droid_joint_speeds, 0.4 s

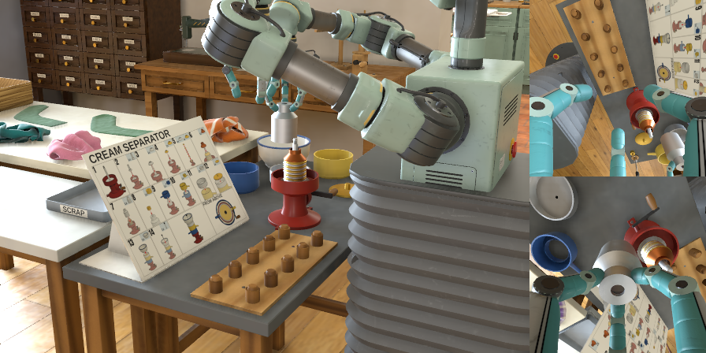R joints 105 37 -87 88 -124 128 73, 531 -216 281, 0 0 -100, -41 91 0, 35, tips 0 -25 145, 22 13 146, -22 12 146. L joints 119 28 -85 97 -109 131 38, 437 109 382, 0 0 -100, 98 19 0, 67, tips 0 42 146, 36 -21 146, -36 -21 147. Torso joints 274. Base. Camera -263 1374 675, 45 -84 -32, -88 -47 0

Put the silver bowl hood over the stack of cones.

[0.19, -0.14, 0.14, 0.22, 0.12, 0.22, 0.30, 0.86, 0.000, 0.000, 0.000, 0.000, 0.000, 0.000, 0.000, 0.000, 0.000, 0.00, 0.00, 0.00, 0.00, 0.00, 0.00, 0.00, 0.52, 0.000, 0.000, 0.000, 0.000, 0.000, 0.000, 0.000, 0.000, 0.000, 0.000, 0.000, 0.000, 0.000]
